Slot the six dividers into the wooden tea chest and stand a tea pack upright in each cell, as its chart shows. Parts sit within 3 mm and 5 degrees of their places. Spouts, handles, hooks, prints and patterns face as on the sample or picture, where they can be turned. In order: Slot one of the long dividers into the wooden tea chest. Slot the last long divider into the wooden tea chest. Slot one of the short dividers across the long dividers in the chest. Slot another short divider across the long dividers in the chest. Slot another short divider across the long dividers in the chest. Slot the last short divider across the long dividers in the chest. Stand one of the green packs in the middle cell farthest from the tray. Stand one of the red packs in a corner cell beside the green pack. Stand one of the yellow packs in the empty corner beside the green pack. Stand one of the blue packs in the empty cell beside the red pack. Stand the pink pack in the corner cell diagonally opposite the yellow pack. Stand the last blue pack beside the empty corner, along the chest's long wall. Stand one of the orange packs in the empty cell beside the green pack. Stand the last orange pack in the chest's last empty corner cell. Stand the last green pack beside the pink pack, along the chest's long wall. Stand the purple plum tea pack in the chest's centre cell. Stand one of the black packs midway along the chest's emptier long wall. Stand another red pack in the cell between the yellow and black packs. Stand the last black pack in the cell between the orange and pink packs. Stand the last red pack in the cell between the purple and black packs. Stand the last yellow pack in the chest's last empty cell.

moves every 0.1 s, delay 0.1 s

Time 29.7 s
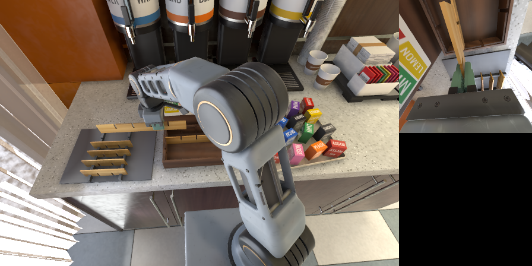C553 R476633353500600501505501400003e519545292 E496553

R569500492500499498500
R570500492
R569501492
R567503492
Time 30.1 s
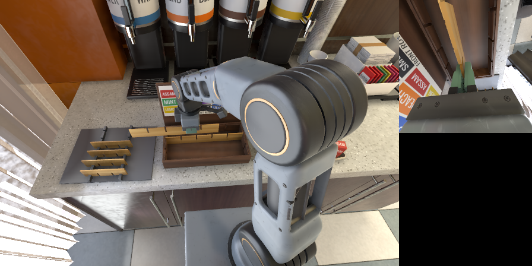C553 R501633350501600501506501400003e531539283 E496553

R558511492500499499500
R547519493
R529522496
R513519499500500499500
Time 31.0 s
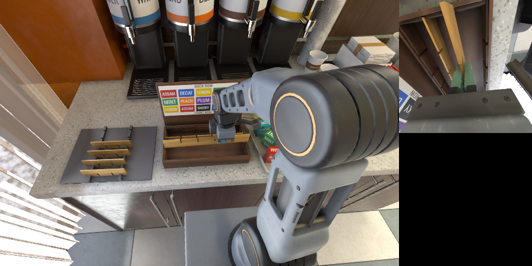C553 R522642347502600501507501400003e536538282 E496553

R500503500
R501505501
R501506501
R500505500
R499504500
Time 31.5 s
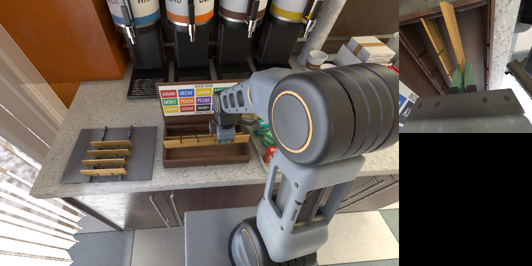C553 R522644347502600501507501400003e536539284 E496553

R499503500
R499503500
R499503500
R500505500
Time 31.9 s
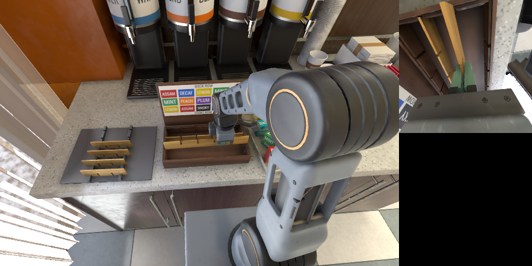C553 R522646347502600501507501400003e535539285 E496553

R500506500
R500505499
R500503499
R500503500
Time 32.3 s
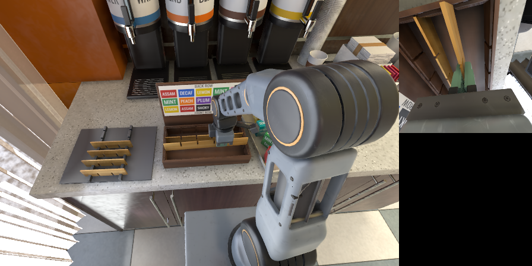C553 R522648347502600501507501400003e535540286 E496553

R500503501
hold
hold
hold
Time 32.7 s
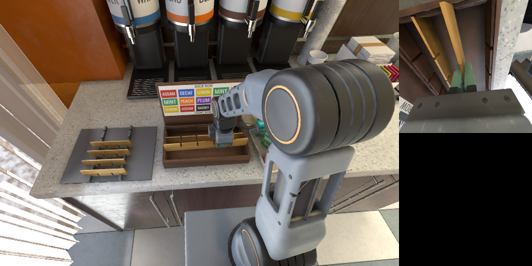C553 R522649347502600501507501400003e535540287 E496553

R500505501500500502500
R499511502500500503500
R499515502500500503500
R499516502
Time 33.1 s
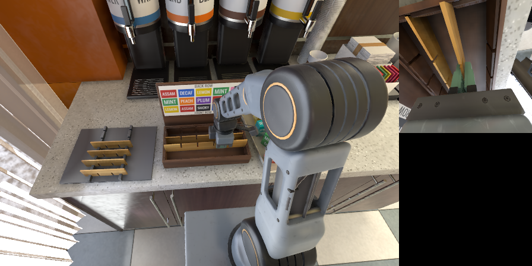C553 R521653347499600501507501400003e535541290 E496553

R500516502
R500512501
R500507501
hold
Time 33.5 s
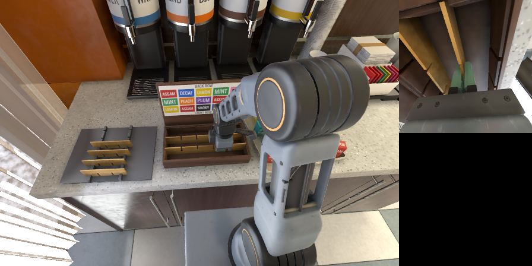C553 R521657347499600501507501400003e534542293 E496553

hold
R499504501500500500511
hold
hold
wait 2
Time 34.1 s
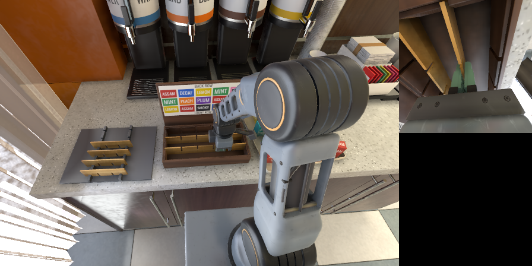C553 R521657347499600501507501400011e534542294 E496553

hold
R500498500
R500493501
R500485501500500500506
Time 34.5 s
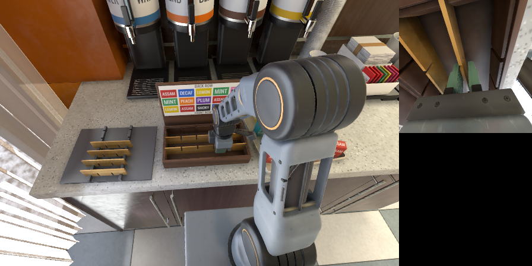C553 R521656347499600501507501400018e534542293 E496553

R498475500
R492470500
R476472500
R460479501
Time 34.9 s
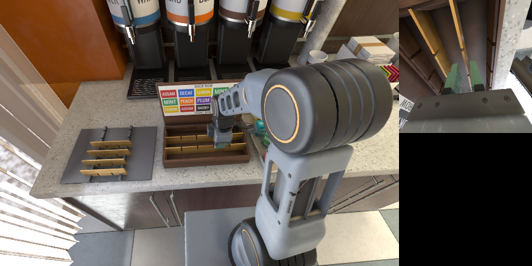C553 R517646348499600501507501400020e534540286 E496553

R446487502500501500500
R439494502
R435499502
R434500502
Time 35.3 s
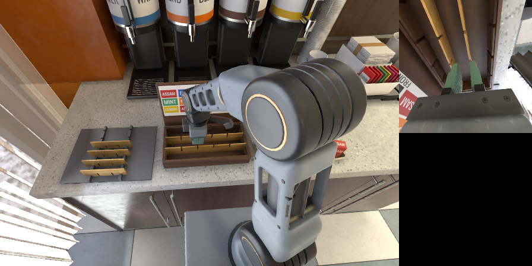C553 R493642348500600501506501400020e526541288 E496553

R434501502
R435501502499501501500
R435501503
R435500503
